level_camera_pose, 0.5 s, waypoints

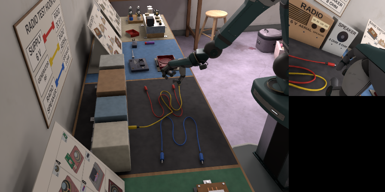R 99 593 974, -35 93 -10, -89 -30 34, 11, tips 17 28 107, 17 65 108, 7 43 74. Base. Camera 655, -2 57 82, 100 3 0
R525648493465593490411470534011t500500500i500500500m500500500 B500500500

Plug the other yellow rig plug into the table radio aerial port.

R535653512478592534402481489011t500499500i499500500
